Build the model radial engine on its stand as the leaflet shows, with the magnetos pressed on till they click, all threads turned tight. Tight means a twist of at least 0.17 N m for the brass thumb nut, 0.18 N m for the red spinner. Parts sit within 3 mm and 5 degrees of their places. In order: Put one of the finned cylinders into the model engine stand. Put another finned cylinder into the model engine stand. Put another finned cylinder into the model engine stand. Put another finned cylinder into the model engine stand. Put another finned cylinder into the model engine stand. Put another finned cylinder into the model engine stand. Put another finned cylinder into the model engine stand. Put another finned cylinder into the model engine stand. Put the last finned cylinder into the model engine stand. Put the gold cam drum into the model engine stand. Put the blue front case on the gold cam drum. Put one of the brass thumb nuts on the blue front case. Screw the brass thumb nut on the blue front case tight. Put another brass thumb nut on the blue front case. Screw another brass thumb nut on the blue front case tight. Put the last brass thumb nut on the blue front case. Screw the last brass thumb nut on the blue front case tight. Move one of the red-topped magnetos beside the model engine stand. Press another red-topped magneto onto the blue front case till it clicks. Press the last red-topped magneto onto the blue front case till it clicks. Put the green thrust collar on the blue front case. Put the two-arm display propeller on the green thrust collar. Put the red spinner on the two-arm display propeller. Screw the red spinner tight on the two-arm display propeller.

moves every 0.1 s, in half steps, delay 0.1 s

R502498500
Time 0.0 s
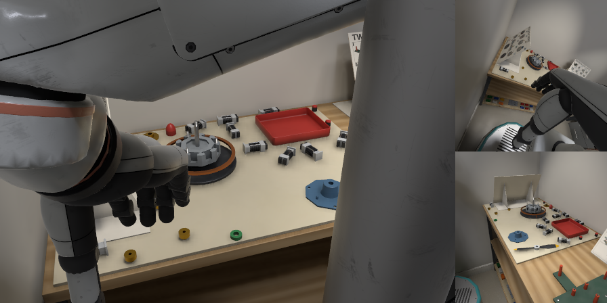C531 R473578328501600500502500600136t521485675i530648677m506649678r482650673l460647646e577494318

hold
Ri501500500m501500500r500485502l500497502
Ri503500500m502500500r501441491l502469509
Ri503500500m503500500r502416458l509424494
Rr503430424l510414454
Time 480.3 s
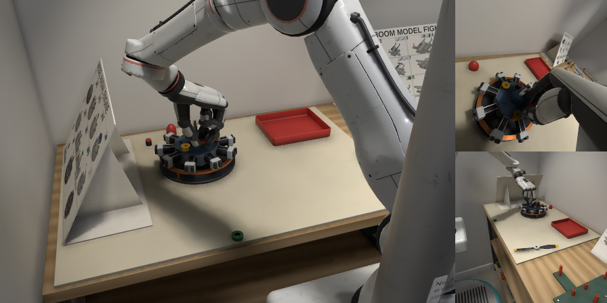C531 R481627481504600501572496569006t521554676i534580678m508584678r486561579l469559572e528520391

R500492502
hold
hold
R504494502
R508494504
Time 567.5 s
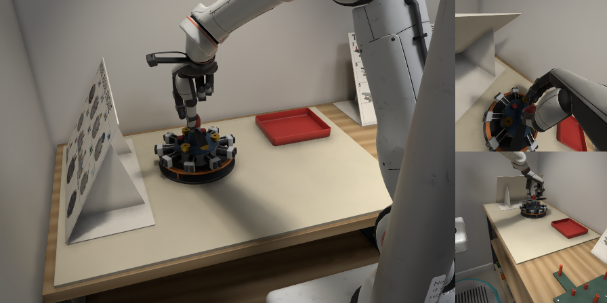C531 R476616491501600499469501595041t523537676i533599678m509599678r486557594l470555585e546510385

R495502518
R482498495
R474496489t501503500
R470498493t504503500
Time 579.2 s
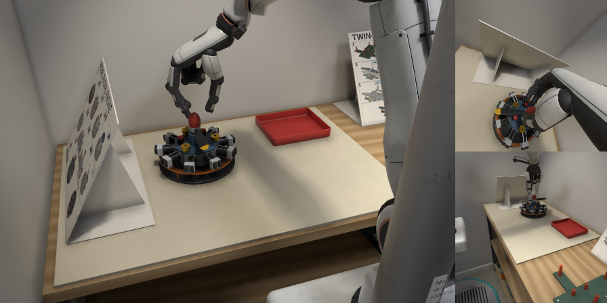C531 R480603482500600498402501519038t521537677i534596678m509596678r486557594l469555584e553511391

R491506524504550500500
R493504522504546500500
R493508518502540500500
R495512514502530500500
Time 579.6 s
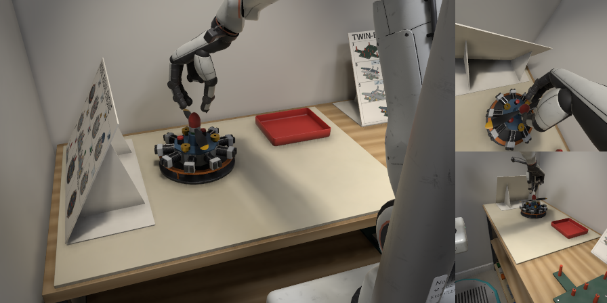C531 R478604487500600498416502555038t521537677i534596678m509596678r486557594l470555584e553509387

R498518510504522500500
R500522506504516500500
R500522502502510500500
R500514500
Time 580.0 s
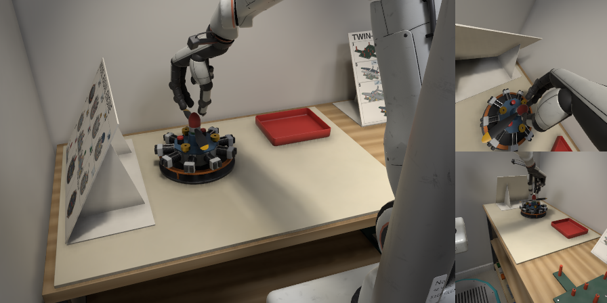C531 R477608490500600499428501570038t521537677i534596678m509596678r486557594l470555584e551509386

hold
R502498498
hold
hold
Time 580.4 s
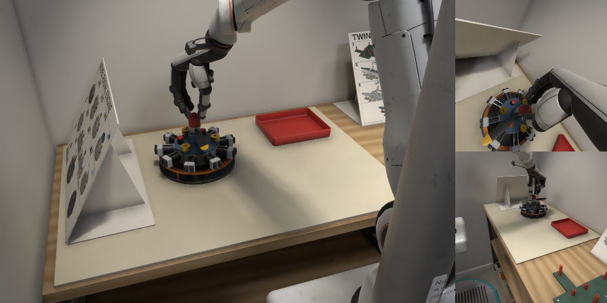C531 R476610491500600499429501571038t521537677i534596678m509596678r486557594l470555584e551509387

hold
R502512498500492500500
R502526498500484500500
R504530500500482500500
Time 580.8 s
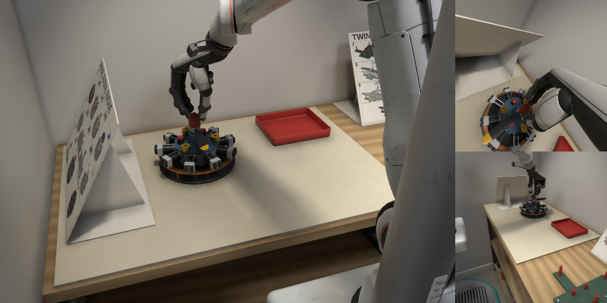C531 R476612490500600499426501568038t521537677i534596678m509596678r486557594l470555584e551510387

R504522500500486500500
R504512498500492502500
hold
hold
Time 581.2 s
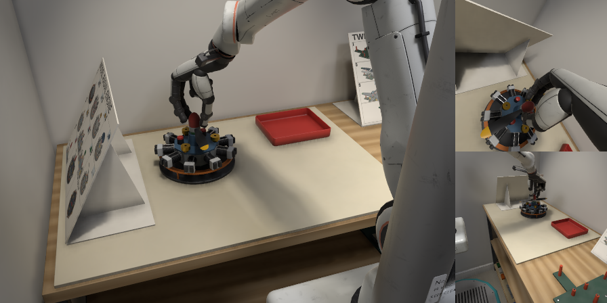C531 R477617491500600499421501561038t521537677i534596678m509596678r486557594l470555584e550511391

hold
Rt500503500i500498500m500497500
Rt500506500i500495500m500495500
Rm500495500
Rt500505500i500495500m500495500
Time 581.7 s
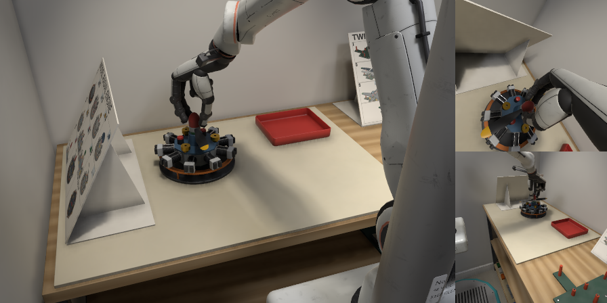C531 R477616491500600499421500561030t521541677i534592678m509592678r486557594l470555584e550511391

Rt500500499i500495500m500495500
Ri500498500m500495500
Rt500506499i500497499m500498499r500500499
Rt502520495i499492497m500493496r500500496l500500497
Rt503531491i498487496m500488494l501500496
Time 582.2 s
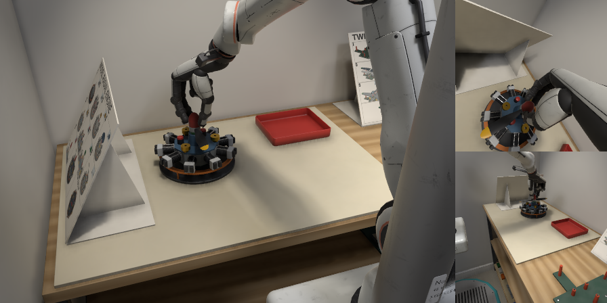C531 R477616491500600499421500561025t521542676i534589678m509588678r486557594l470555584e550511391

Rt503529490r500500496
R500496498500504500500t503529490i497486495m499487494r500500496l501501496
R500496498500518498500i497485495r500500496
R500498498500532498500t503532489i497484495m499485494r499500496l501501497
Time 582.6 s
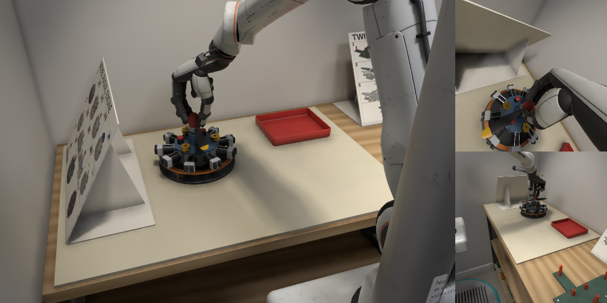C531 R477617490500600498423501563022t521545676i534589678m509588677r486557588l470556579e550511390

R502498498500538500500t505532489r499501496l500501497
R502498498502538500500r500501496l500501497
R502498498502538498500t509532488r500501496l500501497
R502498498500538498500
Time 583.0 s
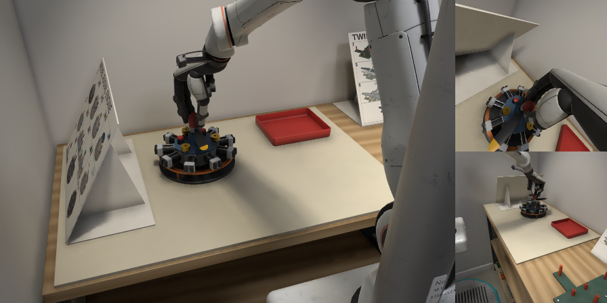C531 R476617490500600499443501582020t515546676i534586677m509588678r486558583l470558575e549510387

R504496500500540500500t513532489m499483493r499501497l500501498
R502496500500540500500
R502498498500544498500
R502498498500550498500t512532489m499484493r500502499l500501499
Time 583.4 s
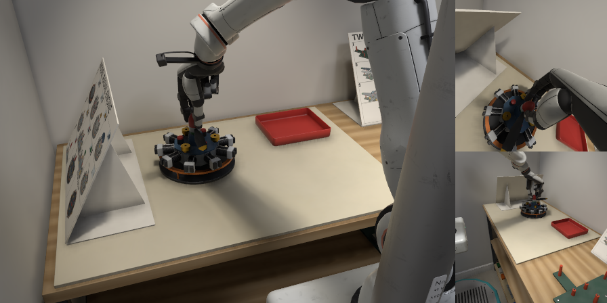C531 R476617490500600498469502595021t517546676i534587678m509588678r486559580l469559573e547509385

R502498498500554498500
R502496498500556498500
R502496498500556498500t513532489r500502499
R502498498500556498500
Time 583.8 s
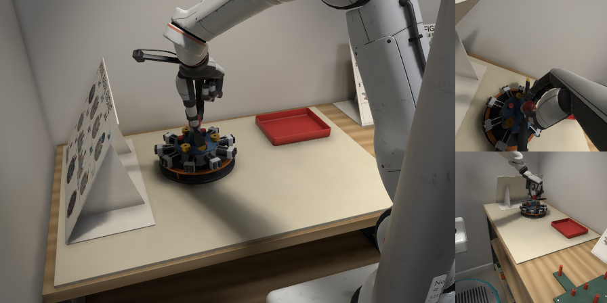C531 R476617490500600499509501600020t516546676i534587678m509588678r486560580l469560572e542511385

R502498498500544498500t515532489
R504496498500522498500
R504496498t518532488m498482492
hold
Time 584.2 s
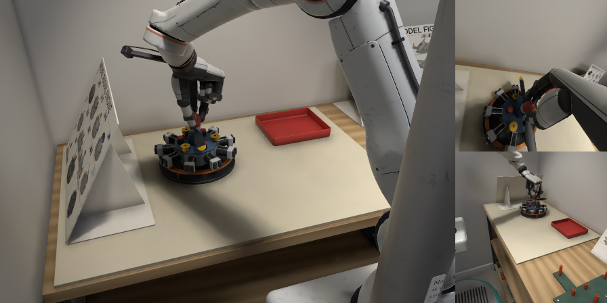C531 R476617491500600499533500595020t515546676i534586677m509589678r486561579l469560572e537514388

hold
Rt510516496i498493498m500491497
Rt499500500i500499500m501500500
Rt500499500i500501500m501501500
Rt500499500i500502500m500501500
Rt501499500m500502500
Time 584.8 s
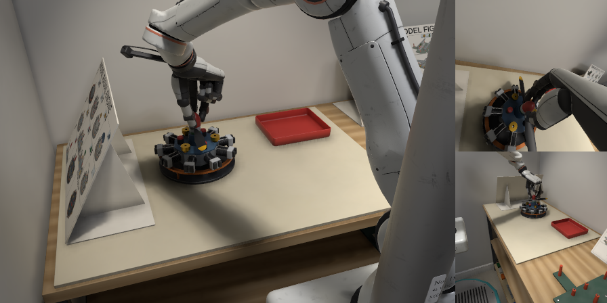C531 R476616491501600499533500594024t514544676i534588678m509590678r486561579l469560572e537514388

Rt501498500i500502500m500502500
Rt504493500i499507500m500506500r500498505l501498505
Rt505493500i499508499m500504499l500498504
Rt505496501i499505500r500497510l501497508
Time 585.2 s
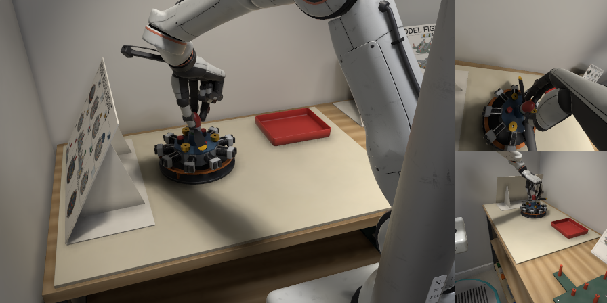C531 R476616490501600499534501594033t517539676i534593678m509595678r486560582l469558574e537514388

Ri500501500r500499506l500499505
R502498498500492500500r499500505l500500504
R502498498500478500500t501500500r500500503l501500502
R504498500500464500500r500500503l501500502
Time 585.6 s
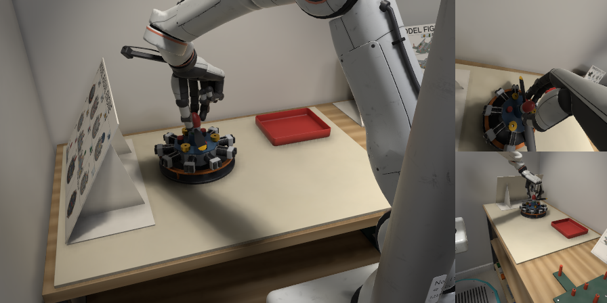C531 R476617490501600499529501596038t520537677i534596678m509596677r486559590l469557581e537514388

R504496500500454502500l501500502
R504496498500446502500r500499502l500500502
R504496498500444502500l500499502
R504498498500448502500r500499502
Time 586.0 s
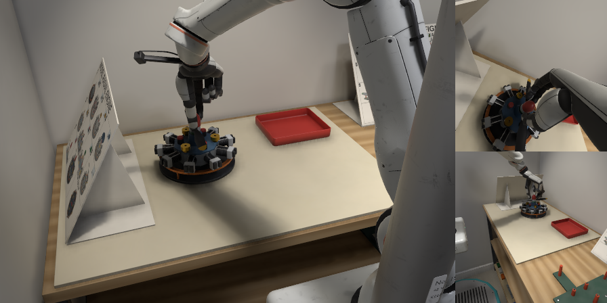C531 R477617490502600498492502600038t521537677i534596678m509596677r486558593l469556583e543511385

R504498500500452502500l501499501
R504496500500456504500
R504494500500462504500
R504496500502468502500
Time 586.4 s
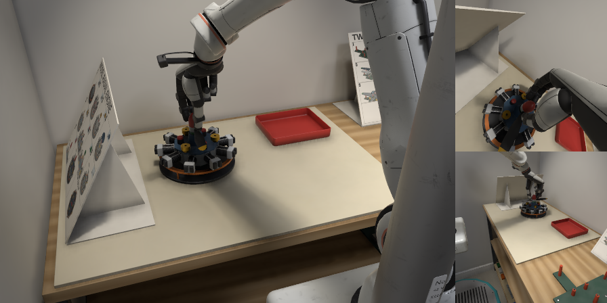C531 R477617490502600498458502591038t521537677i534596678m509596677r486557594l470555585e547510385

R504496500502470502500
R504498498500470502500
R502496498498468502500
R502496500498470502500
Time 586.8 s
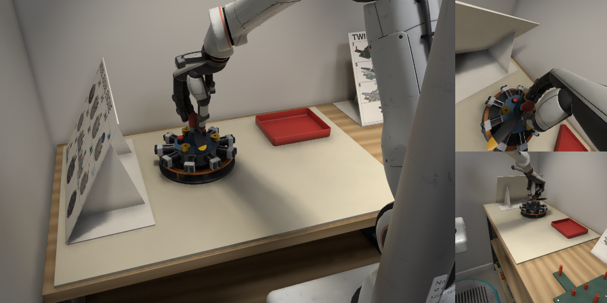C531 R477617490502600499438502578038t521537677i534596678m509596677r486557594l470555585e549510386

R502496500500474502500
R502498498500478502500
R502498498500480502500
R502498498500486502500
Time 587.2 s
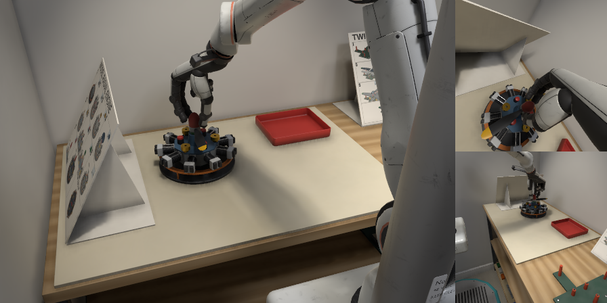C531 R476616490501600499423501564038t521537677i534596678m509596677r486557594l470555585e550511389

hold
hold
hold
Rt500506500i500496501m500496501
hold
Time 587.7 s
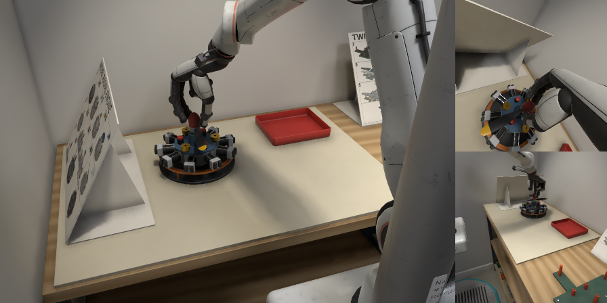C531 R476616490500600499421501561038t521537677i534596678m509596678r486557594l470555585e550511390

Rt500506500i500495500m500495500
Rt500505500i500493500m500494500
Rt501500500i500493500m500494500
R502498500i500493500m500495500
